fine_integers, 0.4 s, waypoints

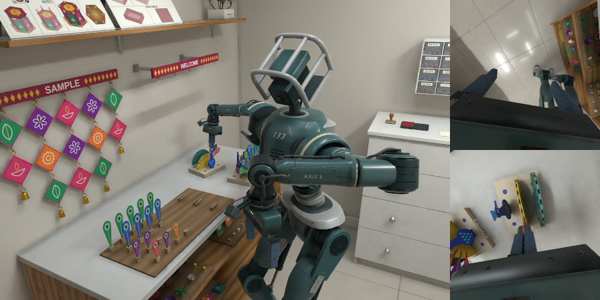R 97 -758 897, 15 8 -99, 43 -90 -1, 1. L 361 408 1081, 0 0 -100, 0 -100 0, 110. Base. Camera 688 1059 1632, -32 -87 -37, -93 36 -3
9686,-75780,89710,-30069,-6852,-2556,143,36149,40839,108082,31415,12,2,11000,0,0,0

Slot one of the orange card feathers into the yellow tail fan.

9766,-75704,89548,-30072,-6850,-2558,2443,36155,40842,108079,31415,12,1,11000,-4,3,0
